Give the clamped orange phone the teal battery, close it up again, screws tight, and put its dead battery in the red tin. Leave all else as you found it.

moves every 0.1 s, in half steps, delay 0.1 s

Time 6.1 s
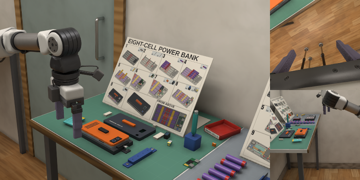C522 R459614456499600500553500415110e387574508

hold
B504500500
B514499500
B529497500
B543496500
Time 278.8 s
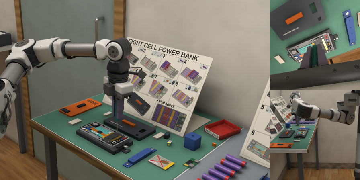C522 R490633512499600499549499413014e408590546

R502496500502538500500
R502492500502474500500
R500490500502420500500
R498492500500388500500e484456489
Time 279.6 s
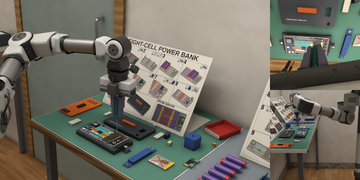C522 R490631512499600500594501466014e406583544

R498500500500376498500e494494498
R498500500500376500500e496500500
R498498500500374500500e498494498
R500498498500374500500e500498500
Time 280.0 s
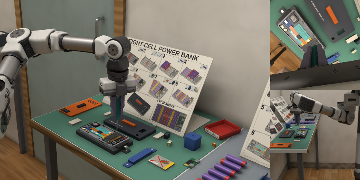C522 R490631512499600499587501550014e405580543

R500498500500376500500e498496500
R500500498500376500500e500510504
R498500500500376500500e498498498
R500500498500376500500e500502500
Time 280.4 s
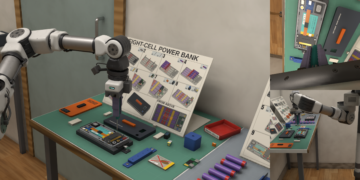C522 R490631511499600499517501598014e405580543

R500498500500374500500e500494498
R500498498500374500500e504506502
R500500500500374500500e500494498
R500500498500376500500e500496498
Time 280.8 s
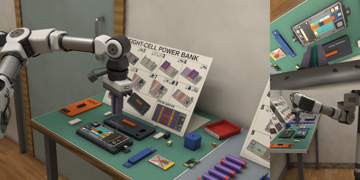C522 R489631511499600499436500576014e405580543

R500500500500376500500e502502500
R502500498500376500500e502500500
R502500500500376500500e504500500
R500498500500400502500
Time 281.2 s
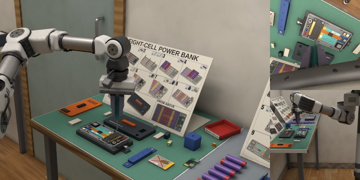C522 R490631511500600499400500500014e405580543

R500498500500448500500e500498498
R500500500500484500500
R500500500
hold
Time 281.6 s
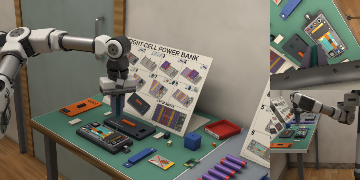C522 R490631511499600499406499466014e405579543

R500500500
R500506500500508500500
R500510500500514500500
R500512500500512500500
R500510500500510500500
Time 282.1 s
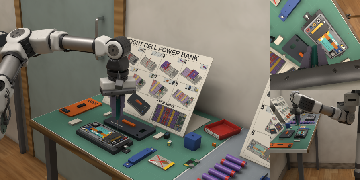C522 R490632511499600499404499471014e405580543

R500506500500524500500
R500502500500548500500
R500502500500582500500
R500502500500606500500
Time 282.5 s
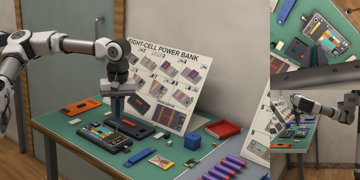C522 R490633511499600499401499489014e406582544

R500502500500618500500
R500502500500622500500e506528508
R500502502500624500500e502514504
R500502502498624500500e498512504
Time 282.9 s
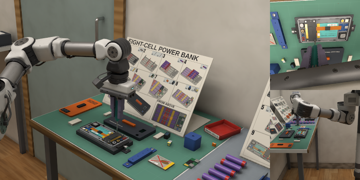C522 R490633511499600500422499562014e407589546

R500502502498622500500e496500500
R500502502500622500500
R500502502500622500500e496496500
R500502502500622500500
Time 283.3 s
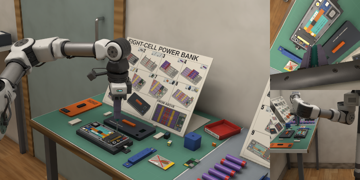C522 R490633511499600499496501600014e407590546

R500502502500622500500e496490498
R500502502500622500500e500500500
R502502502500622500500e500498500
R502502500500624500500e502500500
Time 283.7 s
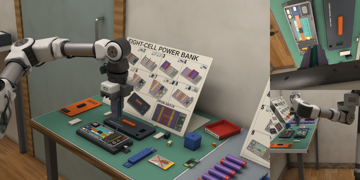C522 R490633512499600499573501569014e407589546

R502502500502624500500e504502500
R502502500502624500500e502496498
R502502500500624500500
R502502500500616500500e496490498
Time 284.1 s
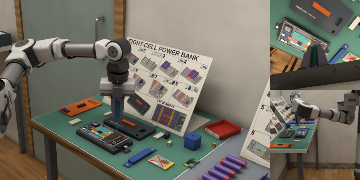C522 R490633512499600500600501490014e408590546

R500502500500576498500
R500502500500532498500e494484496
hold
hold
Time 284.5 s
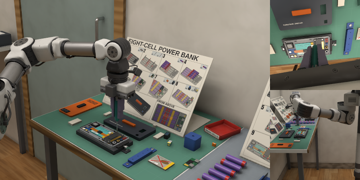C522 R490633512500600499580500440014e407588546

hold
R502502500500540500500
R502502500500578500500
R502502500500598500500e502508502
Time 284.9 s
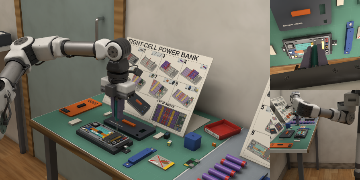C522 R490633512499600499569500427014e408590546

R500502500500600498500e496498500
R500502500500602498500
R500502500502596500500
R500502500500564500500
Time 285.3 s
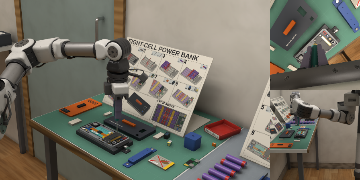C522 R490633511500600499516499401014e408591546

hold
hold
hold
R500498500502492500500
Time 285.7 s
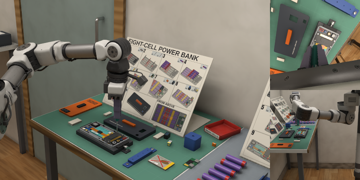C522 R490633511500600499488499401014e408594547

R500492500502484500500
R500484500500486500500
R500480500500486500500
R496486496500452500500
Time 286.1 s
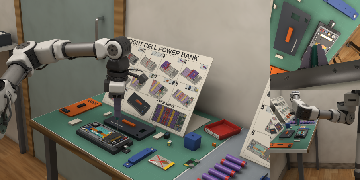C522 R490631511500600499496499400014e408592546

R494494492500410500500
R490500490500384500500e481452487
R490502490500380500500e479448485
R488500492500380500500e479448483
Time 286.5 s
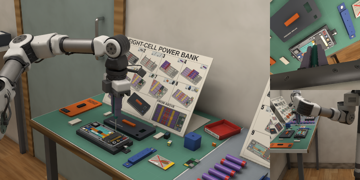C522 R489630510499600500555500417014e406586545

R488500490498380500500e486478491
R488500490498378500500e488490496
R490500490498378500500e494504502
R490500492500378500500e496502502
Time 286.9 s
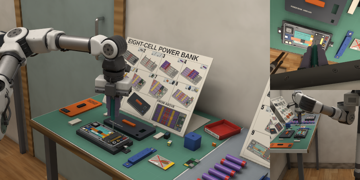C522 R486630508499600499599501486014e403579543

R488500490500380500500e494504502
R488502490500380500500e496506502
R488500490500378500500e494496498
R490500490500378500500e496502500
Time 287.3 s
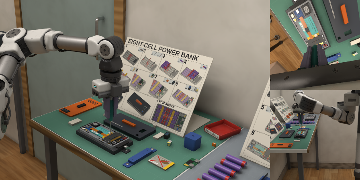C522 R484630506500600499576501565014e402580543

R489500488500378500500e496498498
R491500488500380500500e496500500
R490500490500380500500e498500500
R491500488500380500500e496496498
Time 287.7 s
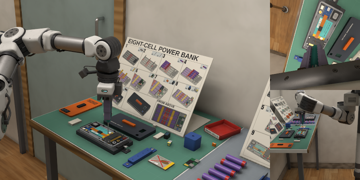C522 R482630504500600499502501600014e401579543

R491500488500378500500e498500500
R491500488500378500500e498492496
R490500490500378500500e496498500
R490500490500378500500e498506502
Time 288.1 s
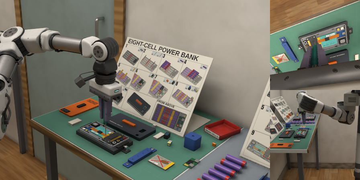C522 R480630501500600500426500568014e400579543

R492500490500386500500e498500500
R496500494500426500500e496490496
R498500498500470500500
hold
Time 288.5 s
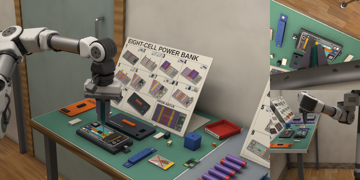C522 R479630499500600500400500510014e399578542

hold
hold
R500506500500510500500
R500510498500518500500
R500512498
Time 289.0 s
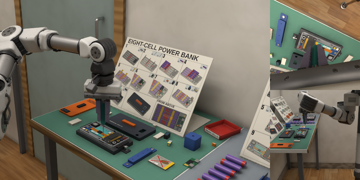C522 R479630499500600500401500511014e399578542

R500510500500510500500
R500506500500524500500
R500504500500550500500
R500502500500582502500
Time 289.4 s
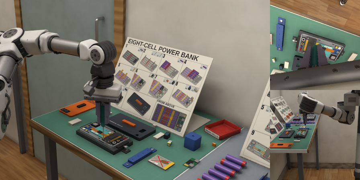C522 R479632499500600500403500523014e400581543

R500502502498608500500e517556517
R500502502498622500500e512538510
R500502502500624500500e506522506
R500502500500624500500e500500500
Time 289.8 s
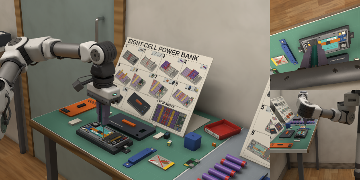C522 R479632499499600499440500580014e402589546

R500502502500624500500e502510502
R500502502500624500500e498500500
R500502502500626500500e500502500
R500502502500626500500e496496500
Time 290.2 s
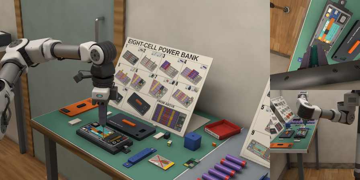C522 R479632500499600499522501598014e403590546

R502502502500624500500e498498500
R502502502500624500500e502500500
R502502500500624500500e502500500
R502502500500624500500e504506502
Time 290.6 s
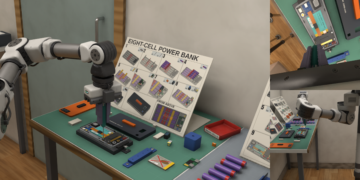C522 R479632500499600499589501546014e402589546

R502502500500626500500e502496498
R502502500500626500500e502502500
R502502500500624498500e498496498
R502502500500624498500e502508502
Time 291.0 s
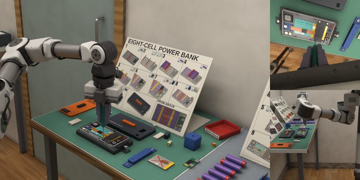C522 R479632500499600499592500461014e403589546

R502502500500626498500e502502500
R502502498502626500500e502496500
R500500498502616500500e500492498
R500496500
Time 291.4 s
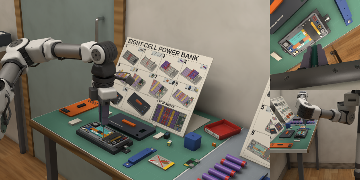C522 R479632500499600499530499404014e403590546

R500492500500506500500
R500490500500442500500e488466492
R500492500500402500500e484460489
R500496502500380500500e483458487
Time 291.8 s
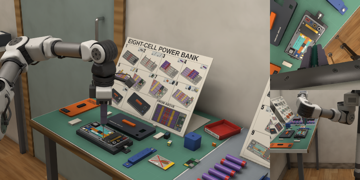C522 R479631500499600500517500401014e402586545

R500500502500376500500e485464487
R500500500500376500500e490478492
R498498500500376500500e496496498
R498498500500376498500e496500500
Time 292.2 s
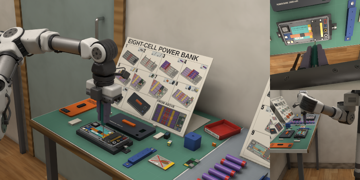C522 R479631500499600499585501447014e400579543

R498498500500376500500e498504502
R500500500500376500500e500500500
R500500500500376500500e502498498
R500500500500374500500e500504502
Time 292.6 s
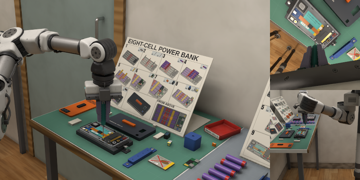C522 R479631500499600499595501531014e399580543

R498498498500374500500e498500500
R498500500500376500500e500498498
R498500500502376500500e500498498
R500500498500376500500e500500500
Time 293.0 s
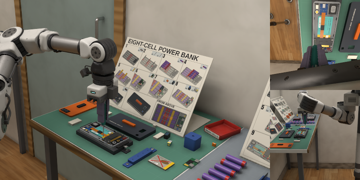C522 R479630500499600499537501593014e399579543

R502498498500374500500e502500500
R500498500500374500500e502500500
R500500498500376500500e500496498
R500500498500376500500e500494498
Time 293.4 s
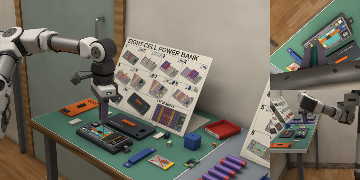C522 R479630500499600499453500588014e399579543

R502500500500376500500e502500500
R502498500500374500500e506510504
R502498500500382500500e502500500
R500500500500424500500
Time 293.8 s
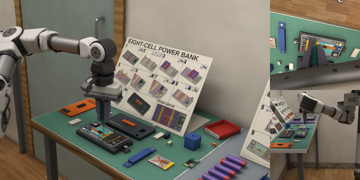C522 R479630499500600499402500521014e400579543

R500500500500468502500
hold
hold
hold
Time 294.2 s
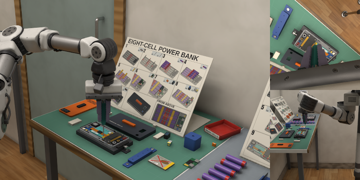C522 R479630499499600499401499486014e400578542

hold
hold
R498500500
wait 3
R500506500500502500500
R500510500
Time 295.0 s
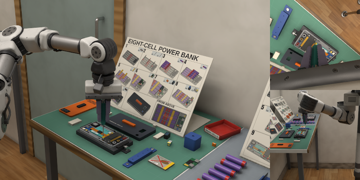C522 R479630499499600499401499487014e399578542

R500512500
R500510500502506498500
R500506500500524498500
R500504500500548500500
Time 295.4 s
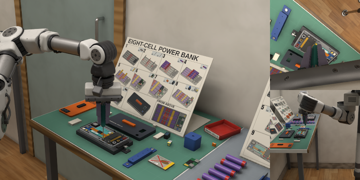C522 R479632499500600500400500490014e399579543

R500504500500582500500e515546515
R500504500500610500500
R500504500498624500500e511548514
R498502502498624502500e506522506
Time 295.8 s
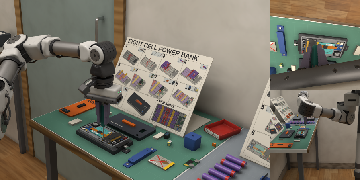C522 R479632499500600500413500549014e402586545

R498502500500624500500e500512504
R498502500500626500500e502510502
R500502500500626500500e498498500
R500502502500626502500e500504502
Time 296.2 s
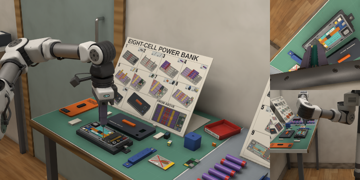C522 R479632499500600500481500598014e402590546

R500502502500624502500e498496500
R500502502500624502500e500500500
R500502500500624502500e498496500
R500502500500626500500e500506502
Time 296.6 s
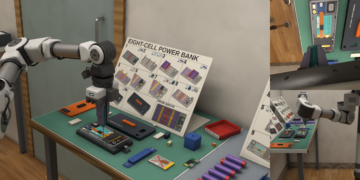C522 R479632500500600499563501577014e402589546

R500502500500626500500e502504500
R502502500500624502500e502498500
R502502500500624502500e506502500
R502502500500624502500e502492498
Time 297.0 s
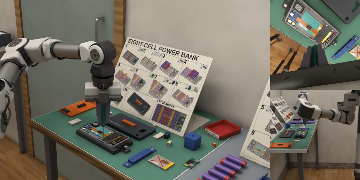C522 R479632500500600500600500501014e402589546

R500502500500626500500e502508502
R500504500500626500500e498500500
R500502500500624500500e502508502
R500502498500614500500e496490498
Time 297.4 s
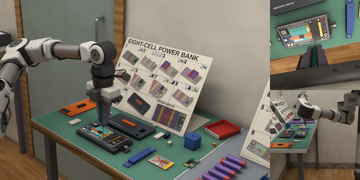C522 R479632500500600499565500424014e403590546

R500498498500566500500
R500494500500508500500
R500492500500444502500e490464490
R500492502500400500500e489460488
